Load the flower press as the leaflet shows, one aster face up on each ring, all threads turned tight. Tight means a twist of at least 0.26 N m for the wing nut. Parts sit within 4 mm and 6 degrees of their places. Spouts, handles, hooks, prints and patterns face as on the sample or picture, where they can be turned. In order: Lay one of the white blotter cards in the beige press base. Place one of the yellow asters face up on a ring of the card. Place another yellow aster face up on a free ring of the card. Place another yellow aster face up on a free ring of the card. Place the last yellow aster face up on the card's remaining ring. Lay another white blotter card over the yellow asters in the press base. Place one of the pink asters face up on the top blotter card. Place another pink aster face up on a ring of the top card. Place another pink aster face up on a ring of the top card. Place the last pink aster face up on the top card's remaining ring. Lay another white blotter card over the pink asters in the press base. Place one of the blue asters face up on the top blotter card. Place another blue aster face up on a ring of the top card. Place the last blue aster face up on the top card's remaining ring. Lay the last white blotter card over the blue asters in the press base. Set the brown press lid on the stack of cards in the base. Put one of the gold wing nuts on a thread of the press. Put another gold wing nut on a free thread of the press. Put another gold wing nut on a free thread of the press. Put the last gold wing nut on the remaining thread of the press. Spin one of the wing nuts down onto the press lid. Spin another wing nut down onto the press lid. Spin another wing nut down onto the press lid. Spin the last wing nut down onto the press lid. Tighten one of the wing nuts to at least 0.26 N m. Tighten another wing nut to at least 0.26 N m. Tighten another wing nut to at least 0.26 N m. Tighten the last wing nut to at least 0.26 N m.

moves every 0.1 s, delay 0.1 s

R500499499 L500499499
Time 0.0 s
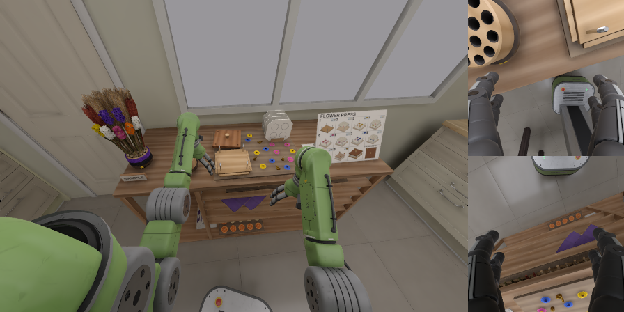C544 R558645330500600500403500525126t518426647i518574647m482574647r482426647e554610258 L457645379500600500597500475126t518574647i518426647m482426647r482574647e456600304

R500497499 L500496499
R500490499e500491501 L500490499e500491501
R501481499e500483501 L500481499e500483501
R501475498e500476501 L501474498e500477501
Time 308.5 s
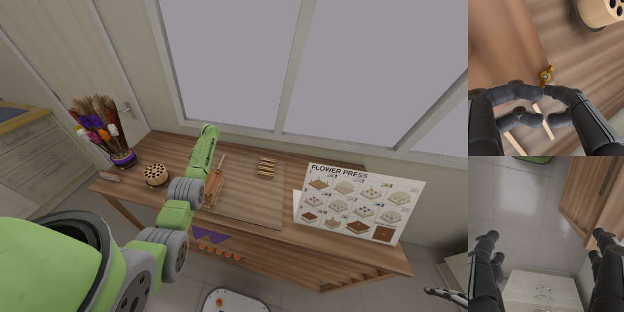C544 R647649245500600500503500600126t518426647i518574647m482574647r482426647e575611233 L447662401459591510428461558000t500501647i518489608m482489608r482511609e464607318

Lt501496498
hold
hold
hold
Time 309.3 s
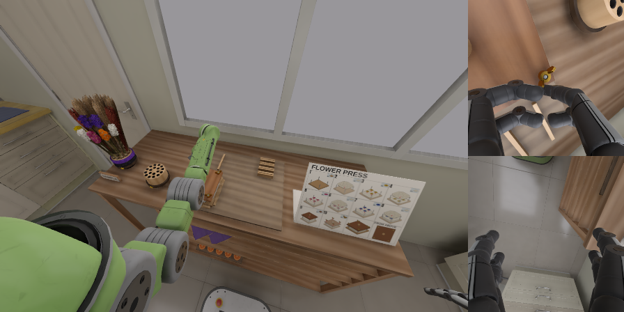C544 R647649245500600500503500600126t518426647i518574647m482574647r482426647e575611233 L448662400459591510428461558000t500499646i518489608m482489608r482511609e464607317

L502499486
L497499486
L493499488t500498500
L490500490
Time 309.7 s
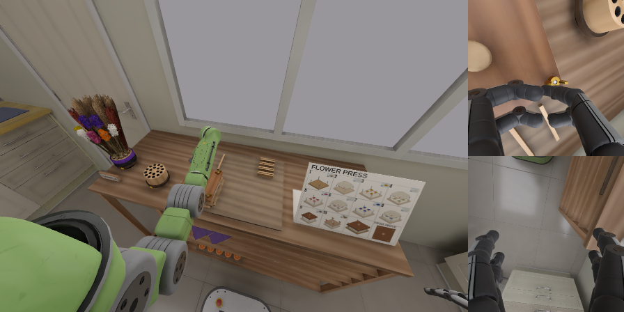C544 R647649245500600500503500600126t518426647i518574647m482574647r482426647e575611233 L449662396459591510429461558000t500499645i518489608m482489608r482511609e464610313

L488500492
L487500496t501501501
L486501499
L487500503t501503501
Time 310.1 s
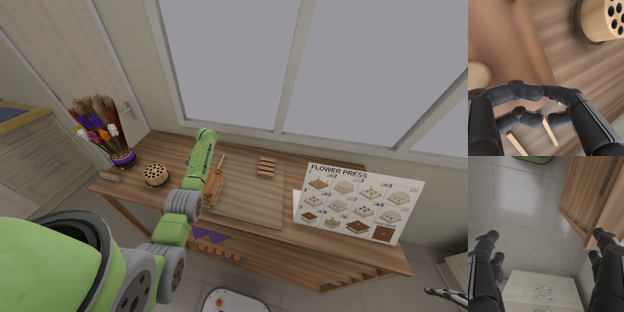C544 R647650245500600500503500600126t518426647i518574647m482574647r482426647e575611233 L445662393459591510429461558000t500496645i518489608m482489608r482511609e462612310

L488500506
L491500509t500504502
L493500510t500504502
L497499512t499505502
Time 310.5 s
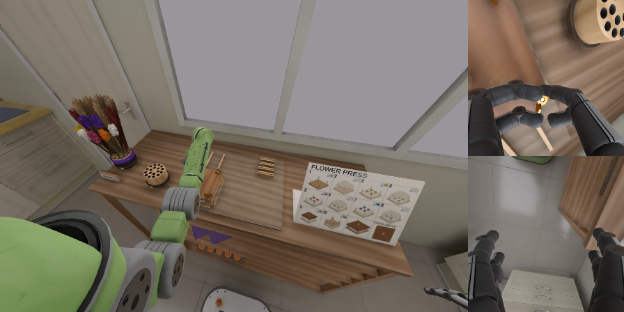C544 R647649245500600500503500600126t518426647i518574647m482574647r482426647e575611233 L440662395459591510428462558000t501497645i518489608m482489608r482511609e460611313

L500499512
L505499511t499504502
L508499509
L510499507t499503501
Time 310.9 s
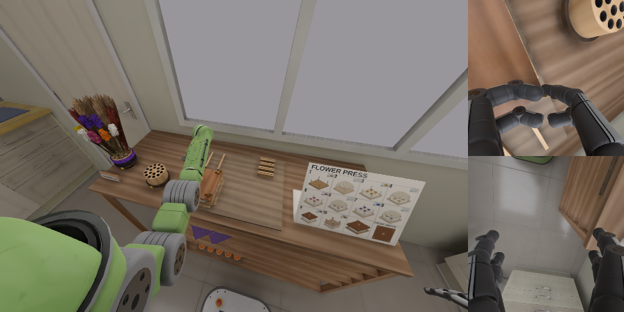C544 R647649245500600500503500600126t518426647i518574647m482574647r482426647e575611233 L440662400459591510428462558000t501500647i518489608m482489608r482511609e460608317

L511499504
L512500500t499500499
L513499496t499498499
L511500492t499497498
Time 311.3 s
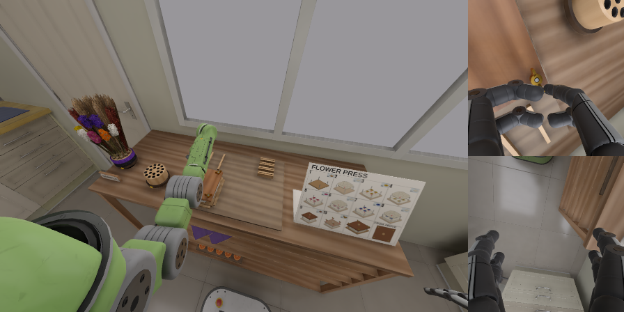C544 R647649245500600500503500600126t518426647i518574647m482574647r482426647e575611233 L445662402459591510428461558000t500504648i518489608m482489608r482511609e463606319

L509499490t499496498
L506499488t499497499
L503499487t500496498
L499500486t501495498
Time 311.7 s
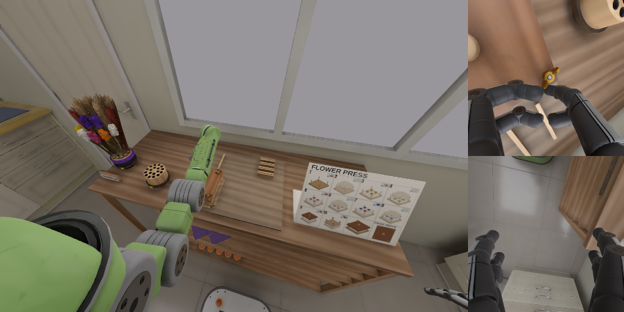C544 R647649245500600500503500600126t518426647i518574647m482574647r482426647e575611233 L449662399459591510429461558000t499504648i518489608m482489608r482511609e464608316

L496500486
L492500488
L489500491t501498498
L487500495t501498499
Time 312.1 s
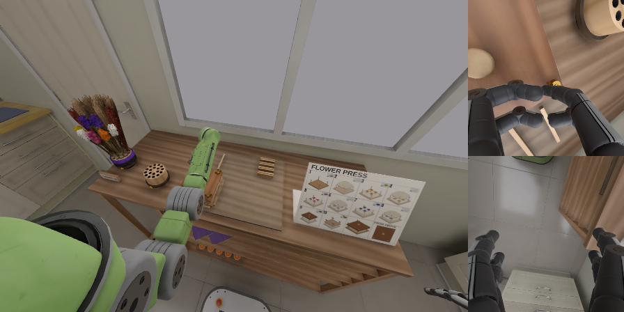C544 R647649245500600500503500600126t518426647i518574647m482574647r482426647e575611233 L448662394459591510429461558000t500499646i518489608m482489608r482511609e463611311

L487500498
L491497499500499500500t501500500
L495494499500498500500
L498490500502494499500
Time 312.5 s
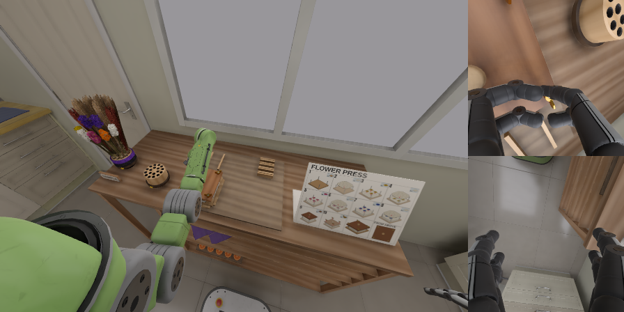C544 R647649245500600500503500600126t518426647i518574647m482574647r482426647e575611233 L443662393459591510428461558000t501496644i518489608m482489608r482511609e461611310

L500489501504488497500
L500491500506480496500t499502502
L499494500508474495500t499502502
L499497501509468494500
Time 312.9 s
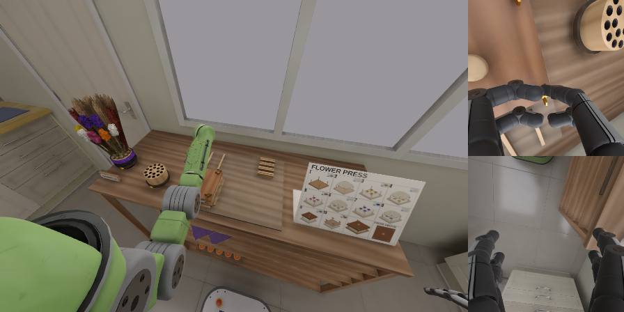C544 R647649245500600500503500600126t518426647i518574647m482574647r482426647e575611233 L443659394460591508421461548000t501498645i518489608m482489608r482511609e461608312

L499499502510465493500
L499500502511463493500
L499500501512463493500
L499500501512463493500
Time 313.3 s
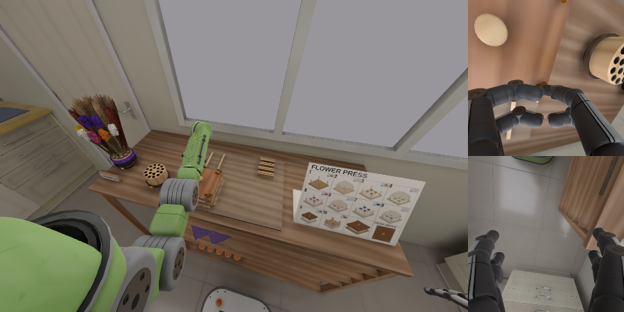C544 R647649245500600500503500600126t518426647i518574647m482574647r482426647e575611233 L443658394466594503406467495000t500500647i518489608m482489608r482511609e460603315

L499501501511463492500
L498500501511463493500
L499500501511463493500
L499500500509463494500
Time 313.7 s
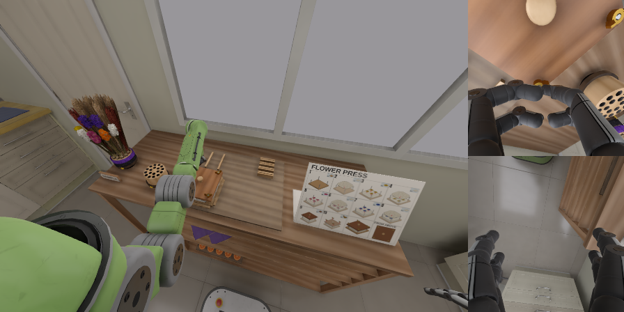C544 R647649245500600500503500600126t518426647i518574647m482574647r482426647e575611233 L443658395475597503420481443000t500500647i518489608m482489608r482511609e457600316

L499499500507463494500
L499496501506463494500
L499496501504462495500
L499496502503461495500
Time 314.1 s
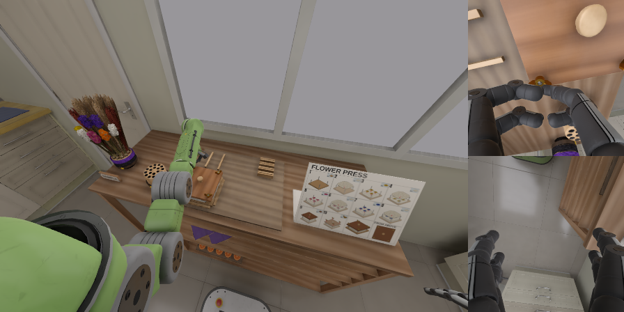C544 R647649245500600500503500600126t518426647i518574647m482574647r482426647e575611233 L443658396481598502460494409000t500500647i518489608m482489608r482511609e455597317

L499496502503461495500
L499496501504461494500
L499496500504461494500
L499496500503462495500
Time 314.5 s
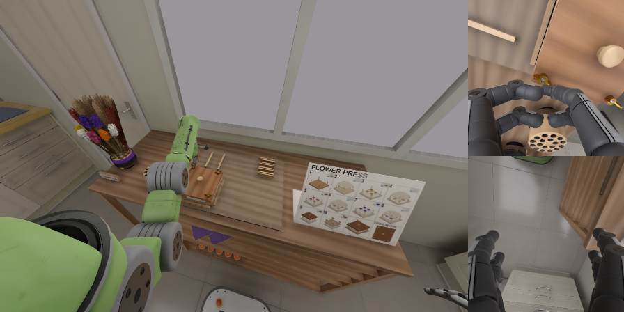C544 R647649245500600500503500600126t518426647i518574647m482574647r482426647e575611233 L444657397489599498514500401000t500500647i518489608m482489608r482511609e453590320

L499497500503463495500
L499497501503467495500
L499497501503471496500
L499497500502479497500
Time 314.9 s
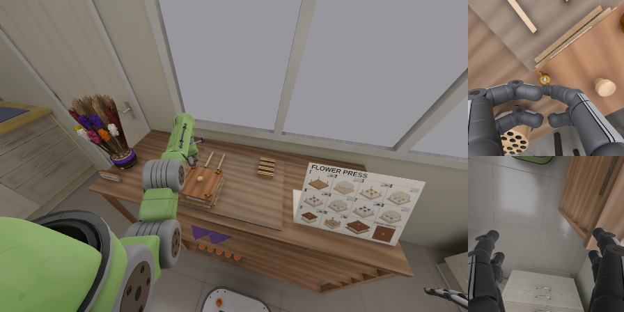C544 R647649245500600500503500600126t518426647i518574647m482574647r482426647e575611233 L444656397497600499562501421000t500500647i518489608m482489608r482511609e451589321

L499498499501487498500
L500499499500494499500
L500499499500498500500
hold
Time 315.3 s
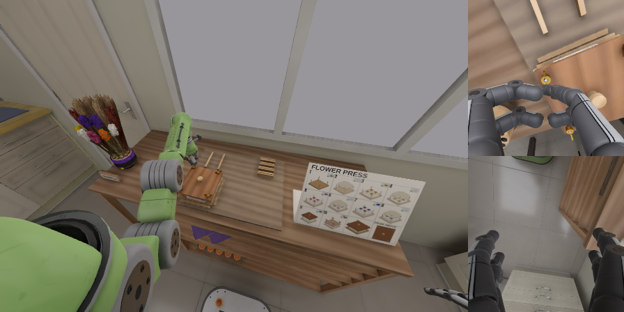C544 R647649245500600500503500600126t518426647i518574647m482574647r482426647e575611233 L444655398501600500578500437000t500500647i518489608m482489608r482511609e450589321

hold
Lt500501500m500500501
Lt502511504i500497511m500497511r500503511
Lt507534508i500480531m500480531r500520531
Lt513555505i500454538m500454538r500546538
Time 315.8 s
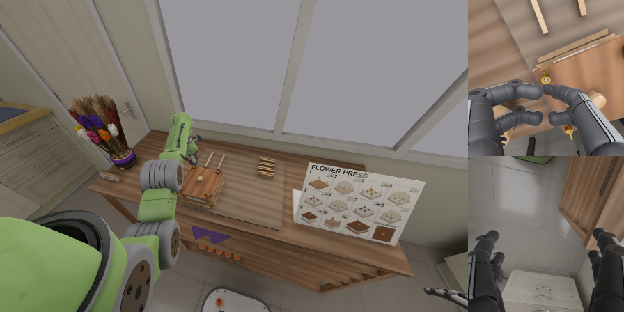C544 R647649245500600500503500600126t518426647i518574647m482574647r482426647e575611233 L444655398500600500578500437002t501506649i518487615m482487615r482513615e450589321

Lt515558498i500444526m500444526r500556526
Lt511541493i500459509m500459509r500541509
Lt506523493i500477499m500477499r500523499
Lr500509498
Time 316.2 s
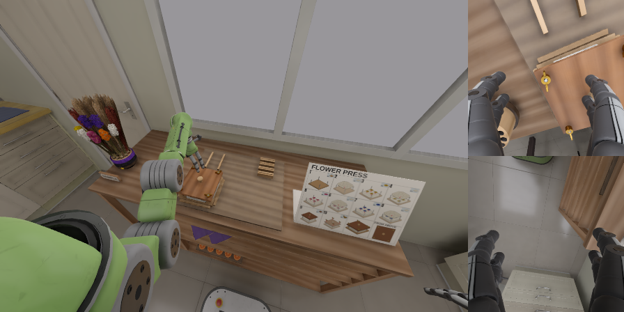C544 R647649245500600500503500600126t518426647i518574647m482574647r482426647e575611233 L444655398500600500578500437120t517568649i518432648m482432648r482568648e450589321

hold
Lt501497500i500503500m500502500r500498500
Lt500490500i500509500m500509500r500492500
Lt500487500i500511500m500511500r500489500
Lt500490499i500511499m500510499r500490499
